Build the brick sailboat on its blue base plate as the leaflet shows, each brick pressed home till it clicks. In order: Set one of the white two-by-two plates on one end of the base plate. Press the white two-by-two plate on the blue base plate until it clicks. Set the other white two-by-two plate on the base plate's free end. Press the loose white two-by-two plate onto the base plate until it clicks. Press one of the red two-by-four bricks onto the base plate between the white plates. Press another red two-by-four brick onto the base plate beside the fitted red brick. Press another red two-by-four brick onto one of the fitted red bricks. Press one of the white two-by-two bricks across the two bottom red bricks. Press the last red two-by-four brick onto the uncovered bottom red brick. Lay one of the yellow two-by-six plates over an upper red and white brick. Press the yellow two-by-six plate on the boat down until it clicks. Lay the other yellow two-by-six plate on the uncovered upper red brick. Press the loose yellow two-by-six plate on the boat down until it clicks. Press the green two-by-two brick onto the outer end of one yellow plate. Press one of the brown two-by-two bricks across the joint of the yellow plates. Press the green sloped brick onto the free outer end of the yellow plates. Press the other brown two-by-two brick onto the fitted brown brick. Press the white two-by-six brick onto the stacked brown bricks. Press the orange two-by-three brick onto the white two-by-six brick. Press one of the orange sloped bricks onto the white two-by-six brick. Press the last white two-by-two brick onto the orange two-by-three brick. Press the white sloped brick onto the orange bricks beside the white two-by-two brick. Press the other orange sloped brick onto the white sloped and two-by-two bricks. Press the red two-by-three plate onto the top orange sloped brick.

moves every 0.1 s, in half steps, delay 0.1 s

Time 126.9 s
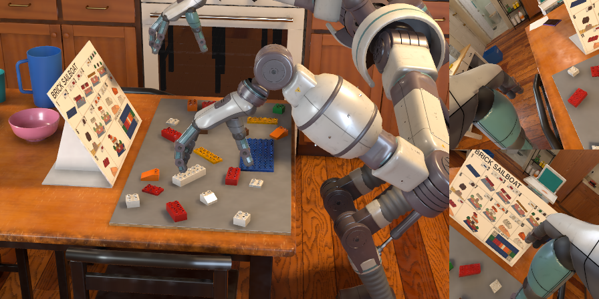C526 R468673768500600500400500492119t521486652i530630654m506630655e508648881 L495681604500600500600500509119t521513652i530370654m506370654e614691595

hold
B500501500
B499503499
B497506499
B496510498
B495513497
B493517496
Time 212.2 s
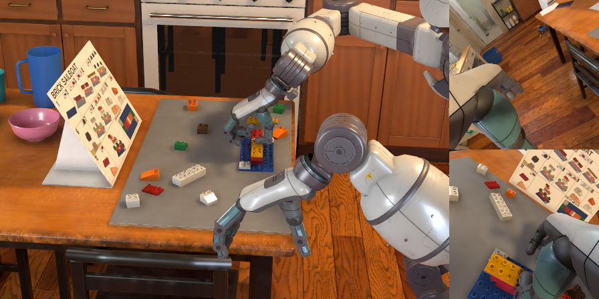C526 R518724708502600499400502507021t522531629i525589636m509555593e592661813 L517681521499600500600501493119t521513652i530370654m506370654e632692495

R493518505t505494508e503502500
R492498506t505493508e504492501
R493486505t505493507
R500478508499496504500
R509472535500476503500
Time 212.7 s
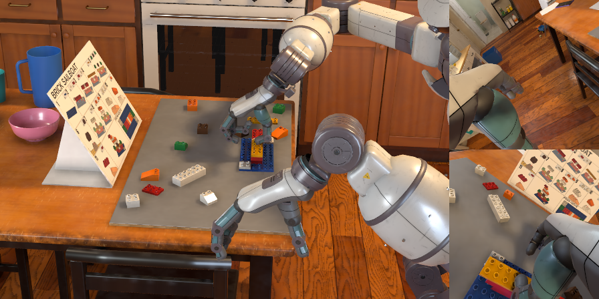C526 R517723709502600499400502507026t526525637i525589636m509555593e592659813 L516681521500600500600500493119t521513652i530370654m506370654e632692495

R515476567500454503500t498503497e602486560
R519490587500442503500t497505495e624482566
R518500591499440501500e620490554
R516504587499440499500e607498542
R514504583497444500500t499501499e589502529
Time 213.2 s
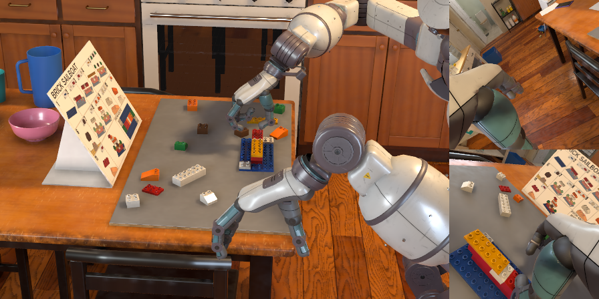C526 R520719725501600500404501470024t525527634i525589636m509555593e614656825 L517681522499600500600501493119t521513652i530370654m506370654e632692495

R516508581499446501500e578504524
R516508581500446500500
R513506581500446500500
R514506580499446499500
R516506584499444499500
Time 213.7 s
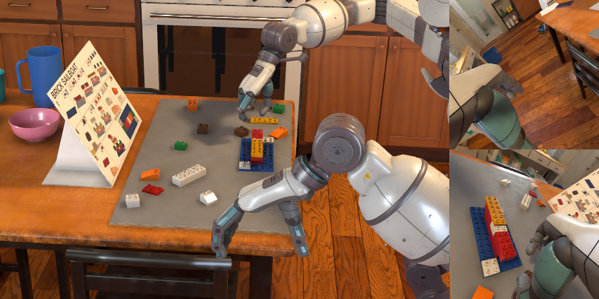C526 R524720746500600501430500428023t524528633i525589636m509555593e633657830 L517681521499600500600501493119t521513652i530370654m506370654e632692495

R517506588501440499500
R516510593501436499500
R516516593501434499500e484504497
R514526577500446497500e477500496
R510530546500468497500
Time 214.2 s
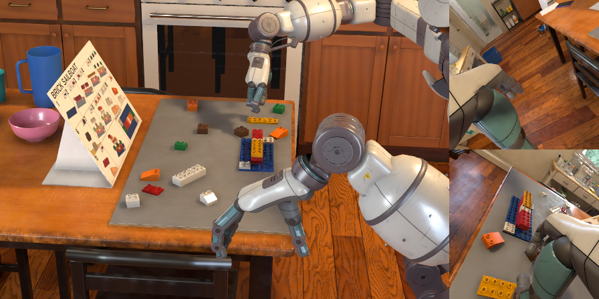C526 R529722768499600500477500403023t524528633i525589636m509555593e636659831 L516681521499600500600501493119t521513652i530370654m506370654e632691495

R505526521503486497500
R503512505503494497500
hold
hold
hold
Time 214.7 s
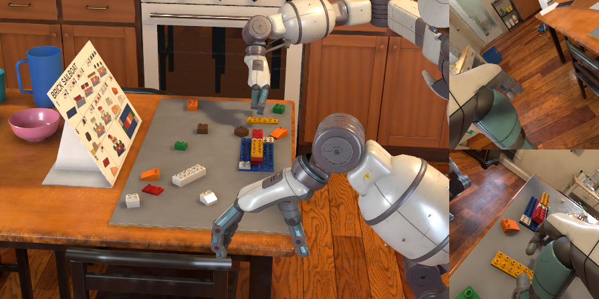C526 R530727774500600500492500400023t524528633i525589636m509555593e633659831 L516681521500600500600500493119t521513652i530370654m506370654e632691495

R501510499
R503522497500502500500
R505538494
R507544495501502501500
R505540497
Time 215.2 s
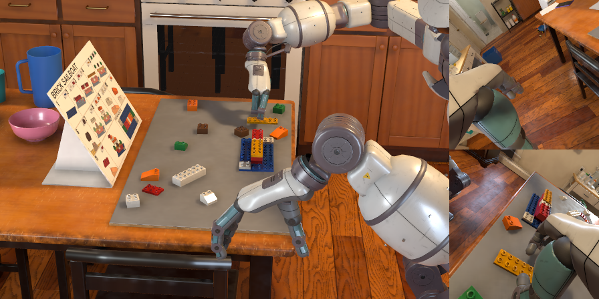C526 R531732774501600500491500400023t524528633i525589636m509555593e633660831 L516681521500600500600500493119t521513652i530370654m506370654e632691495

R501524499
R501512499
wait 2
R500504500500500500500
Rt500501500i500499500
Rt500504500i500495500
hold
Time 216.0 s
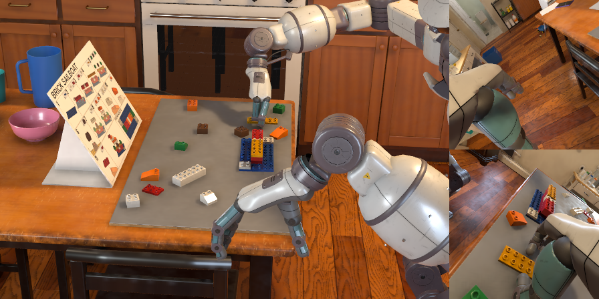C526 R531737773500600500491500400023t524528633i525588635m509555593e634662831 L516681521500600500600500493119t521513652i530370654m506370654e632691495

Rt500504500
Ri500496500
Rt500502500i500496500
Rt500502500i500496500
Rt500498500i500496501
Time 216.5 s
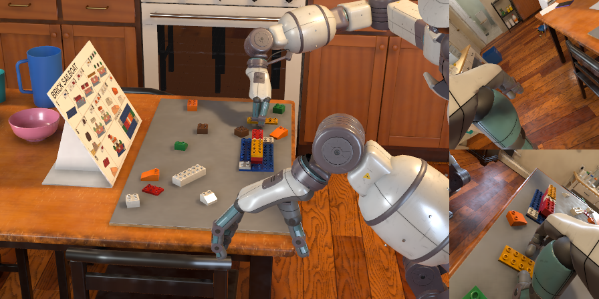C526 R531737773500600500491500400015t524533633i526583635m509555593e634662831 L516681521500600500600500493119t521513652i530370654m506370654e632691495

Rt500497500i500496501
Rt500499500i500500501
Rt500504499i500498499m500500499
Rt500506499i500497498m500499496
R500500503t500504499i500497499
R501488501m500500496
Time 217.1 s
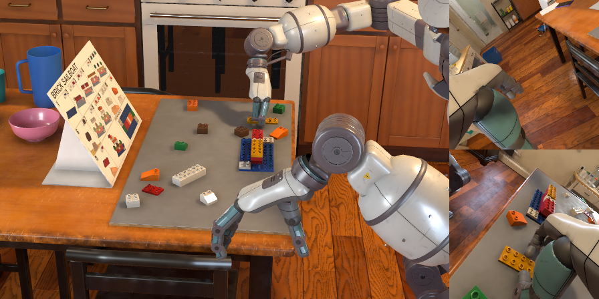C526 R531737773500600500491500400013t524534633i526580635m509554592e634662831 L516681521500600500600500493119t521513652i530370654m506370654e632691495

R500470497500504500500m500500496
R496450478500522500500t501504499i501496499
R495440458500544500500i501495499m500500497
R494448441500558500500t500505498i501494498m500500497
R492462434500566500500e532486507
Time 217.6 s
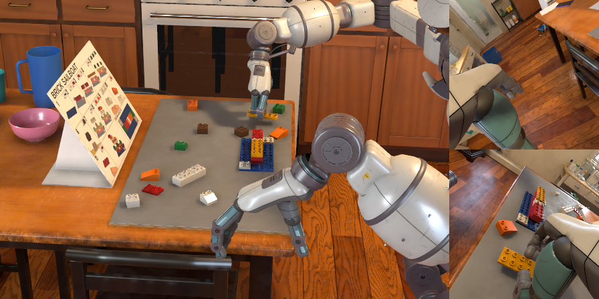C526 R530728769500600501476501403012t524534633i526580635m509554586e637660831 L516681522500600500600500493119t521513652i530370654m506370654e632691495

R492474434499566501500t500507497i501493497m500500497e521488503
R491476435499564501500e511490502
R492476437499562501500t501508497m500501497
R493476440499560501500
R493476440499560501500
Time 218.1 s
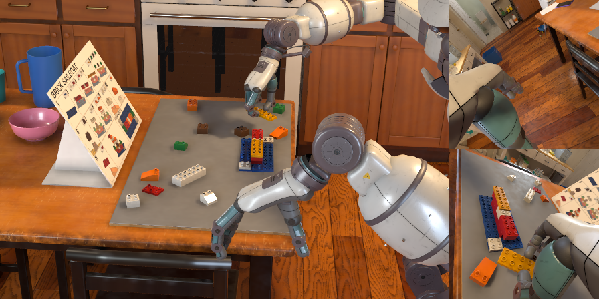C526 R529721753502600501427502431012t524534633i526580635m509554582e640657832 L516681522500600500600500493119t521513652i530370654m506370654e632691495

R493478440500560500500m500501498
R493478440500560500500
R492482437501562501500
R491492433501566501500
R491506438501560501500
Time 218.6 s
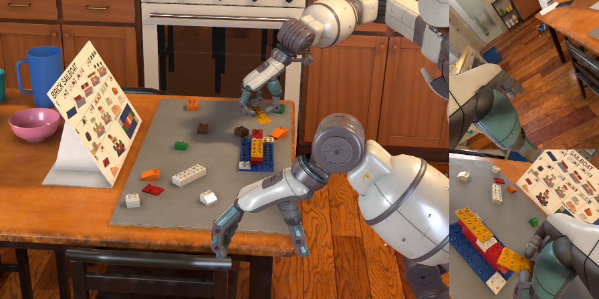C526 R527715738502600500402502479013t524534633i526580635m509556579e629656829 L516681522500600499600500493119t521513652i530370654m506370654e632691495

R494528462500538500500
R498538487
R503530500
R501514501
hold
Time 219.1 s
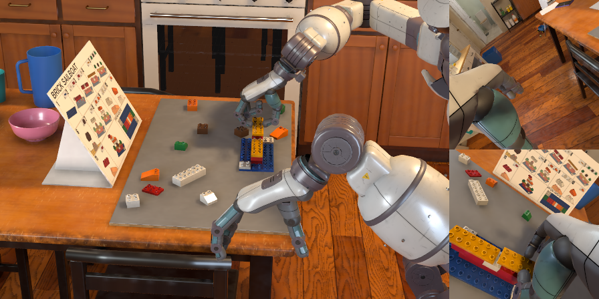C526 R526720730502600500400502508013t524534633i526580635m509556579e615658825 L516681522500600500600500493119t521513652i530370654m506370654e632691495

hold
hold
hold
R501506501491502498500
R499512501484504497500
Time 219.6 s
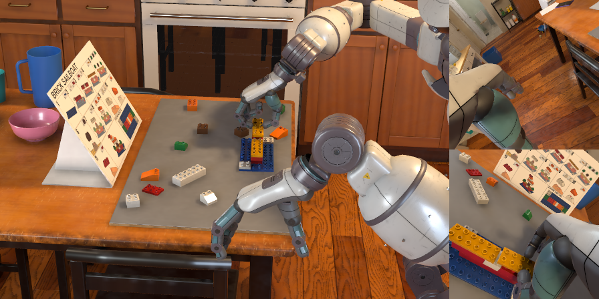C526 R525721730502600500400502507013t524534633i526580635m509556579e615659825 L516681521500600500600500493119t521513652i530370654m506370654e632691495

R499514501486504498500
R500512500
R500510497
R500508497
R500508500
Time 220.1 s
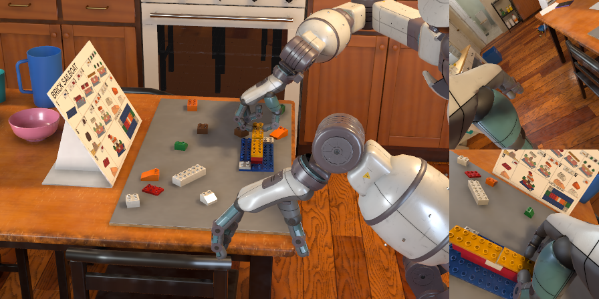C526 R525724729503600492401504509013t524534633i526580635m509556579e618660826 L516681522500600500600500493119t521513652i530370654m506370654e632691495

R500506500
R500504500
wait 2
Rt500504499i500496499
R500502500t500501500i500499500
Rt500499500i500501500
R500500500
Rt500498500i500502500
R500496500t500498500i500502500
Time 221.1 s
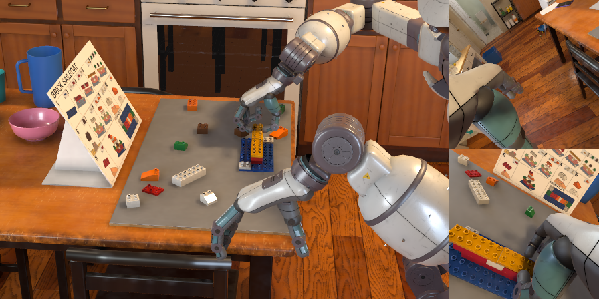C526 R525724729503600492401504509014t524533633i526581635m509556579e617661826 L516681522500600500600500493119t521513652i530370654m506370654e632691495

R500490500504498501500t500495500i499506500m500499502
R496482496509498502500t500495500i499507500m500499507
R476484484510498504500m500498509
R459492477509498502500m500499509
R461502481507498501500m500500507
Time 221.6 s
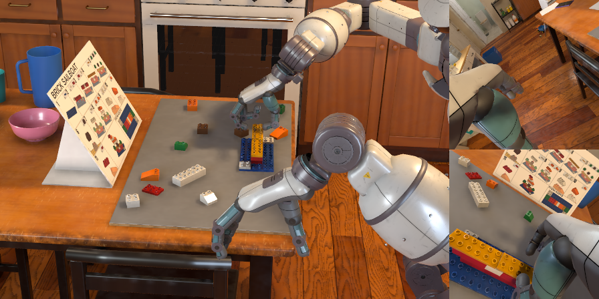C526 R522721727501600497400501508023t524528633i525588635m509554586e614660824 L517681522499600499600500493119t521513652i530370654m506370654e632691495

R477508490504498501500m500501505
R494512497
R501518499
R504526498
R504532498
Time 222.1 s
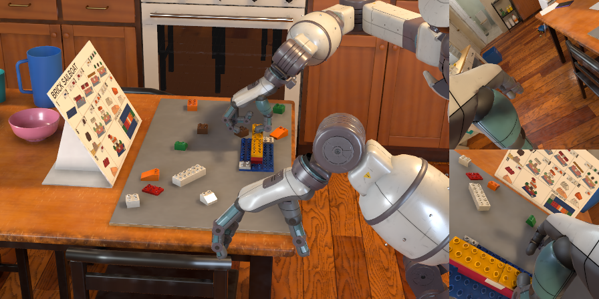C526 R518723725501600499400501507022t524529631i525589635m509555592e607661821 L517681521499600500600501493119t521513652i530370654m506370654e632691495

R504538498e501506501
R504538498
R503536500t502496506
Rt503495507
Rt503493508
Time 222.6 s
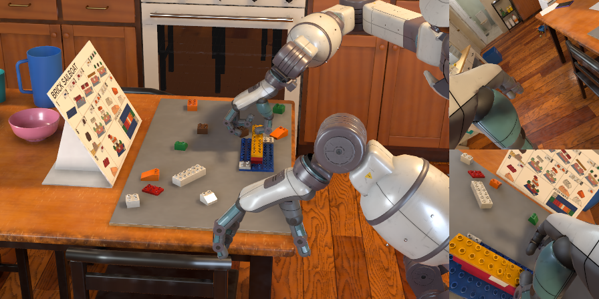C526 R519725725502600499400502507020t522532628i525589635m509555592e607661821 L517681521499600500600501493119t521513652i530370654m506370654e632691495

Rt504492508
R501532501t504492509
R497514503t505491509
R496496504t505490509
R496488504t505489508
R501484501
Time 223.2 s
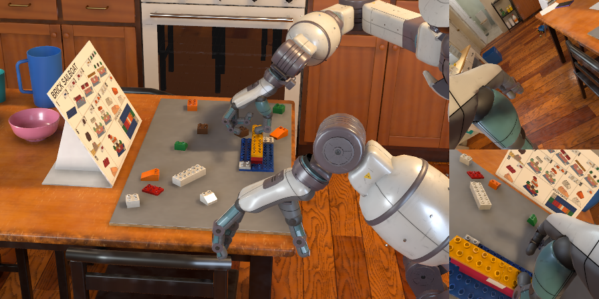C526 R518723725502600499400502507022t524529634i525589635m509555592e607660821 L517681521499600500600500493119t521513652i530370654m506370654e632692495

R503470500t500497501
R500456500t498502498
R500458500t497506495
R500472500
R500486500e500488500
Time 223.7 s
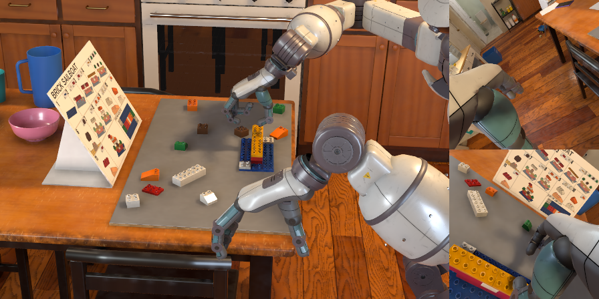C526 R518715726501600499400501507028t526524636i525589635m509555592e608658822 L517681521499600500600500493119t521513652i530370654m506370654e632691495

Rt499502499
hold
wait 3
Rt500499501i499501502
Rt501493509i498509511
Rt501480518i497524518
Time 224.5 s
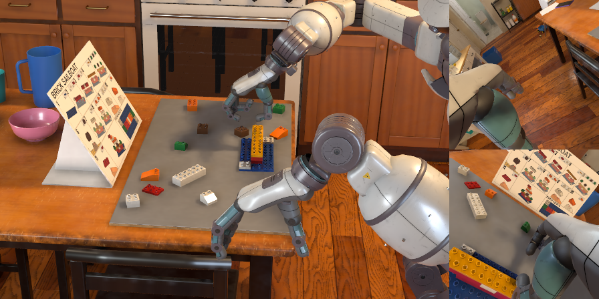C526 R518714726501600499400501507024t524528634i525589636m509555592e608656822 L516681521500600500600500493119t521513652i530370654m506370654e632691495

Rt501470518i498533515
Rt498468510i499527507
Rt498478502
Rt497489499i500507499
Rt498495498
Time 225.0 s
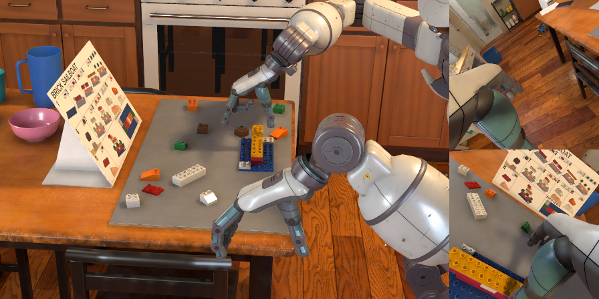C526 R518714726501600499400501507079t523491653i522626654m509555592e608656822 L516681521500600500600500493119t521513652i530370654m506370654e632691495

hold
R501496501t499506501i500498501
R503486505t500510501i500495501
R508482521500502500500t500513501i500492501
R517488544500508500500t501512501i500490501
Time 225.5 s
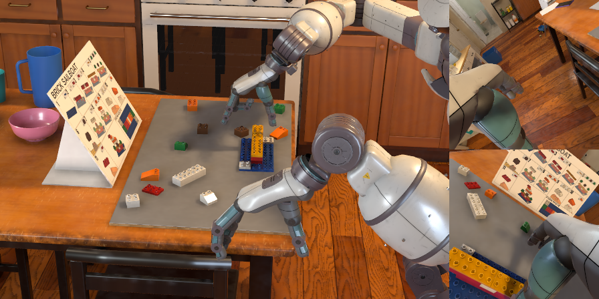C526 R519712726501600499400501507078t521492653i522626654m509555592e608656822 L516681521500600500600500493119t521513652i530370654m506370654e632691495

R526498567500510500500t500511500i500490500
R534504579500512500500t500511500i500489500
R537506584500512500500t500512500i500489500
R537508587500512500500t500512500i500489500e591500525
R536510589501512501500t500511500i500489500e592498521
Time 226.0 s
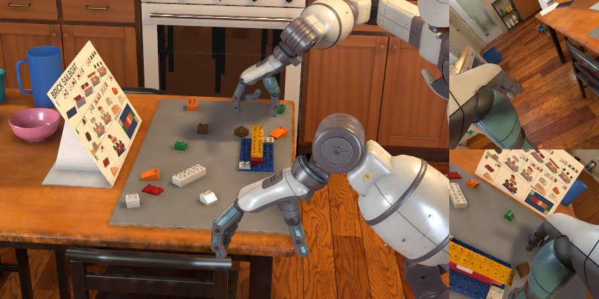C526 R525712742500600499401501515052t522510653i522610655m509555592e625657828 L516681522499600500600501493119t521513652i530370654m506370654e632692495

R537510587501514501500t500509500i500489500
R537508587501514499500t500508500i500489500
R537510587501512499500t500508500i501489500
R534510587500512500500t500501500i500497500
R537510587500512500500t500498500
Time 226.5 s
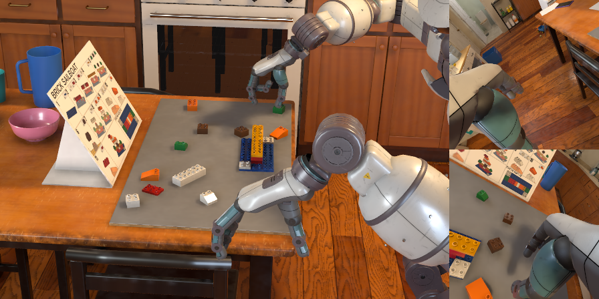C526 R535714765500600500404500527029t522524653i522593655m509555592e649658833 L516681521499600500600501493119t521513652i530370654m506370654e632692495

R537510587500512500500t500499500i500498500
R536512586501512499500t500499500i500499500
R534516582503512500500t500505499i500495499m500500499
R531520573501512501500t500501500i500499500m500500501
R524526557500510500500t500501500
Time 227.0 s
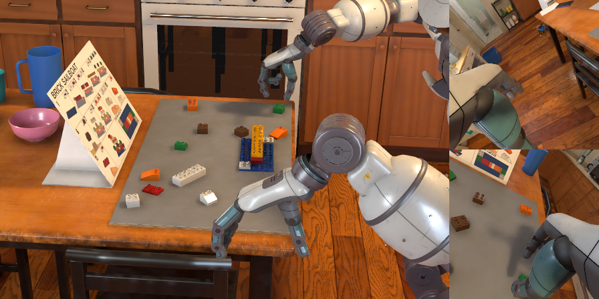C526 R544717787500600500407500537028t521524653i522590654m509555592e670658833 L517681521499600500600501493119t521513652i530370654m506370654e632692495

R513526533t500504500i500497500m500500499
R506522514t500501500i500500501m499500500
R502512504t500501500i500499500
Rt499500500m500500501
Rt500501500
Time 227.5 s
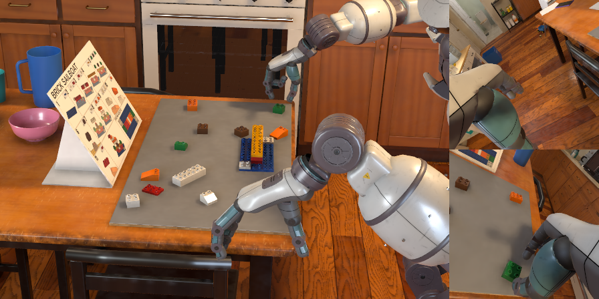C526 R548723795500600500409500541024t522527653i522589655m508555592e677658832 L516681522500600500600500493119t521513652i530370654m506370654e632692495

hold
R497502497
R495510493
R494522492500502500500
R495534493
R497538497
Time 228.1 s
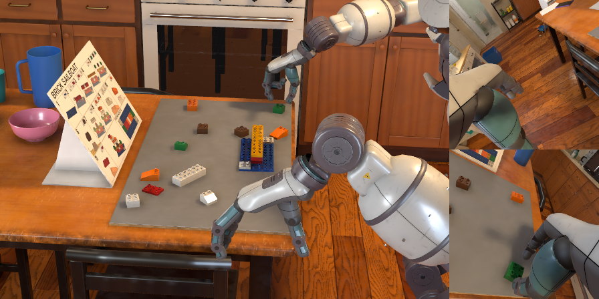C526 R547724794500600500409500541023t521528653i522588655m509555593e675658833 L516681521500600500600500493119t521513652i530370654m506370654e632691495

R499530499
R500518500e497508500 Le500498500
hold
hold
hold
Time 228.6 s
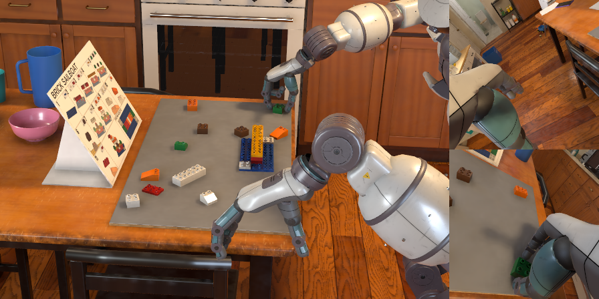C526 R546731794500600500409500542023t521528653i522588655m509555593e674659833 L516681522500600500600500493119t521513652i530370654m506370654e632691495

hold
Rt500503500i500497500
Rt500504500i500496500
Rt500504500i500496500
Rt500504500i501495500
Rt500504500i501496500
Ri501496500
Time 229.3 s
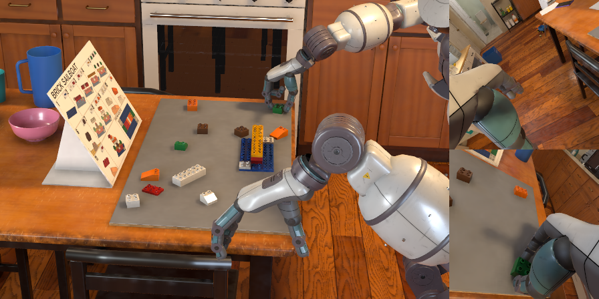C526 R546731794500600500409500541017t522532653i523584655m509555593e674659833 L516681521500600500600500493119t521513652i530370654m506370654e632691495

Rt500502500
Rt501509498i501491498m500500497
Rt501516495i502484495m500499496
Rt501519494i502481494
R500494500t502520494i503480494m500500496
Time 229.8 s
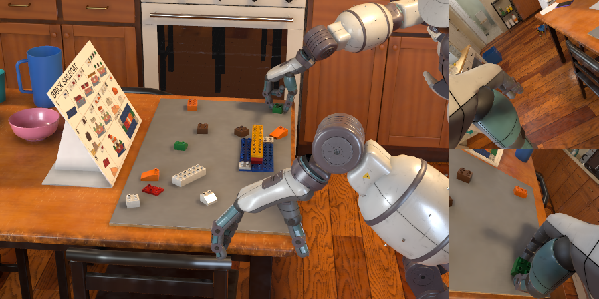C526 R546731794500600500409500541012t522535653i523581654m509554590e674659833 L516681521500600500600500493119t521513652i530370654m506370654e632691495

R500480500i503481495m500500496
R497464489t502519495m500500496
R491448465500496500500m500500496
R484448437500494500500
R478460413500492500500i503481494m500500496
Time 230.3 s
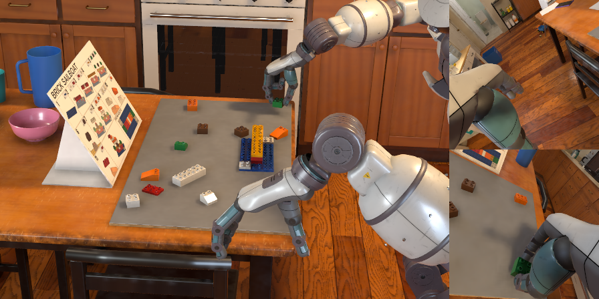C526 R545723789500600500408500540012t521535653i523581655m509554584e673658833 L517681522500600500600500493119t521513652i530370654m506370654e632691495

R475474399501490499500
R473480395501488499500m500500497
R473480395500488500500
R475478397500490500500m500501498e402496495
R475478397499490499500e399492490
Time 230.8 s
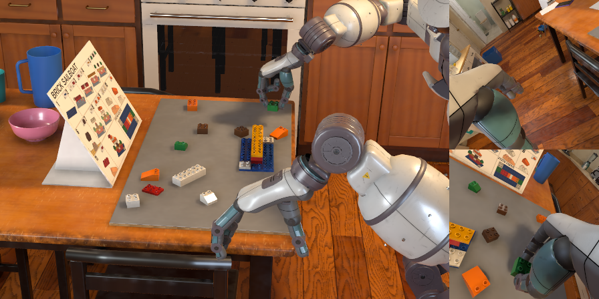C526 R539716764500600501405500531012t521535653i523580655m509554580e653659833 L516681522500600499600500493119t521513652i530370654m506370654e632691495

R473478395499488499500e396490484
R474480394499488499500e390488476
R474480394500488500500e391490475
R473478395500488500500e391490469
R473478395500490500500e389484459
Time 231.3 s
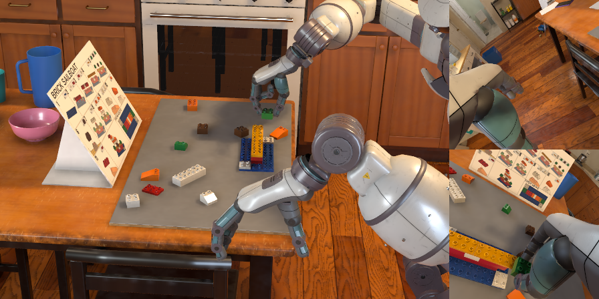C526 R533710737500600500402500522013t521535653i523580655m509555579e626656828 L516681522500600499600500493119t521513652i530370654m506370654e633691495

R475478397500490500500e390486452
R474478394499488501500e395486449
R476482395497488500500e398488440
R472480397497490500500e402482436
R478498408500490500500
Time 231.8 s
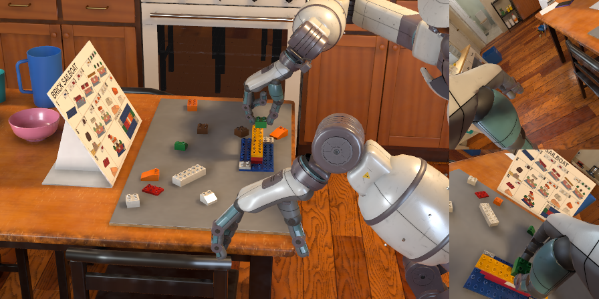C526 R526705710500600500401500512013t521535653i523580655m509555579e598652816 L516681522500600499600500493119t521513652i530370654m506370654e632691495

R483528429500492500500
R489550455
R495550482
R500538497t503520495m500501500e497516497
R501522501
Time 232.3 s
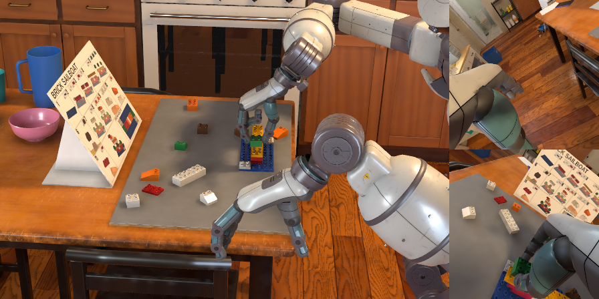C526 R522713696501600500400501508013t521535653i523580655m509555579e583655805 L516681521500600500600500493119t521513652i530370654m506370654e633691495

hold
R500504500
hold
hold
hold
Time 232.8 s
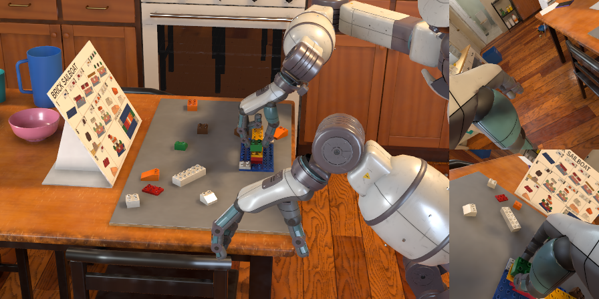C526 R523715696500600500400500508013t522535653i523580655m509556579e583656805 L516681521500600500600500493119t521513652i530370654m506370654e633691495

R503504500501500501500
R506508500
R506510500501502501500
R503508500
R501506499
R500504500
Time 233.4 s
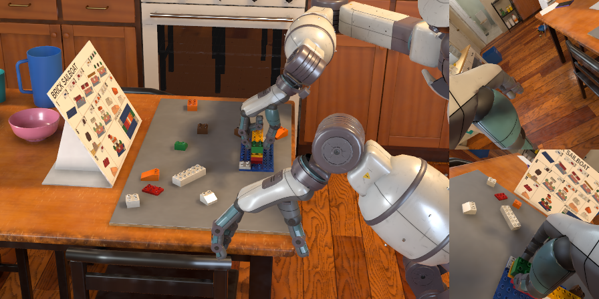C526 R523717696499600501400499509013t522535653i523580655m509556579e582657805 L516681521500600500600500493119t521513652i530370654m506370654e633691495

R500502500
hold
hold
R500506500t503523493i503478493
R500512500t504524493i504477492
R500514500
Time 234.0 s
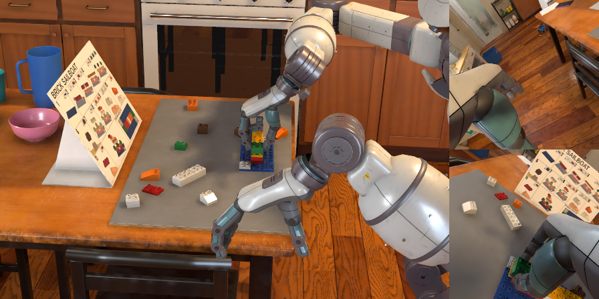C526 R523717696499600501400499509013t522535653i523580655m509556579e582658805 L516681521500600500600500493119t521513652i530370654m506370654e633691495

R500516500
R500516500
hold
hold
R500512500496500499500
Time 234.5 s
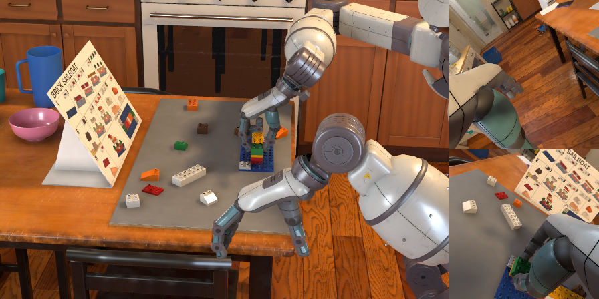C526 R523718696499600501400499509013t522535653i524580654m509556579e582658805 L517681522499600500600501493119t521513652i530370654m506370654e632691495

R500514500493500499500t504525492i503476492
R501514501494498500500
hold
hold
R500510500t503519495i503482495
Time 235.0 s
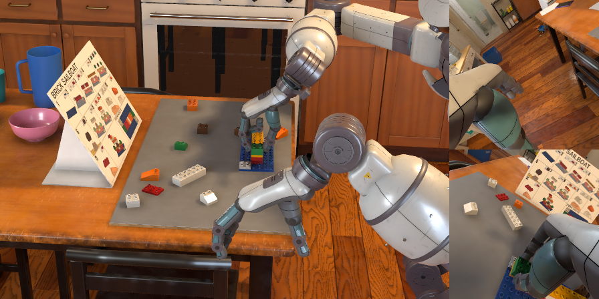C526 R524718696499600497400499508013t522535653i523580654m509556579e584659807 L517681521499600500600501493119t521513652i530370654m506370654e633691495

R500506500t501506499i501494499
R500504500t500499500i500501500
R500502500
R500500500t500499500
R500496500i500500499
R500486500t501498500i500502500e500486500
R499476504500498500500t500495500i499505500m500499504e506480505
